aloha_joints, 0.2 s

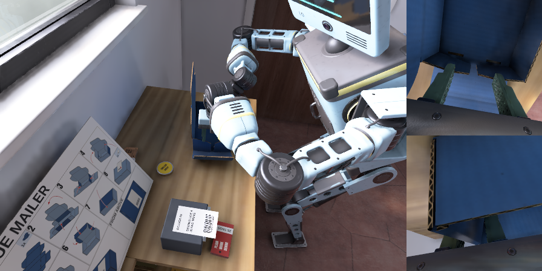R joints 112 36 -95 126 -144 87 -86, 517 -117 37, 64 0 -77, 1 100 1, 25. L joints 115 31 -79 103 86 -92 -21, 507 101 78, 1 -10 -100, -100 3 -1, 56. Torso joints 311. Base. Camera 569 749 719, -3 -72 -70, -100 0 4
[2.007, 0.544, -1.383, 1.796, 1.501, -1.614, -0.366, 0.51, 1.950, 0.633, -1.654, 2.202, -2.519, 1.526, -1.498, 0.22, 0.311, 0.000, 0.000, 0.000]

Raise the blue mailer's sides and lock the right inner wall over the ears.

[2.001, 0.543, -1.389, 1.792, 1.496, -1.610, -0.369, 0.51, 1.950, 0.633, -1.659, 2.195, -2.516, 1.527, -1.508, 0.00, 0.310, 0.000, 0.000, 0.000]
